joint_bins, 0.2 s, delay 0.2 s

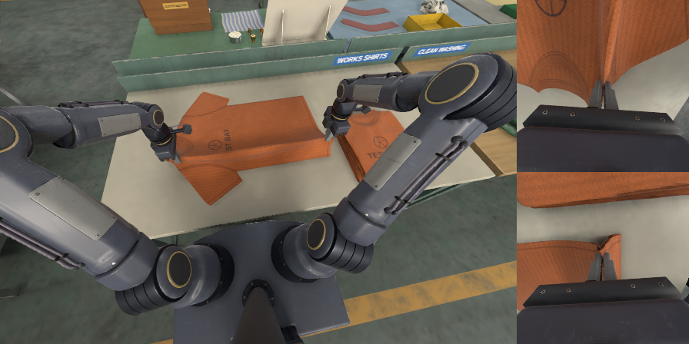R joints 24 28 7 94 -28 55 -93, 463 -379 81, 0 0 -100, -100 0 0, 3. L joints 7 31 9 102 -32 53 -68, 463 228 81, 0 0 -100, -100 0 0, 4. Torso joints 477. Base. Camera 37 -12 672, 47 -8 -88, -18 -98 0

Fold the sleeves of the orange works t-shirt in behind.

125 126 130 118 130 141 126 1 126 125 130 118 132 141 124 2 128 128 128 128
